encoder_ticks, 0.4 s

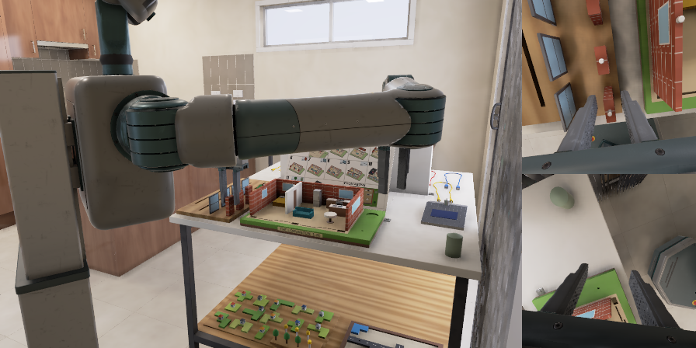R joints 92 28 -85 79 -90 96 -43, 704 -169 178, 0 0 -100, -100 -7 0, 66. L joints 79 65 -90 131 -101 85 101, 444 317 52, 0 0 -100, 56 -83 0, 38. Torso joints 687. Base. Camera -97 -874 478, 47 85 -25, 87 -49 -2
3095,2363,1079,2943,1029,3142,1563,66,2942,2782,1023,3541,901,3019,3196,38,687,0,0,2048

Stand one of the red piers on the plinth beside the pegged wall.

3095,2363,1079,2943,1029,3142,1563,66,2942,2781,1024,3539,902,3019,3196,8,687,0,0,2048
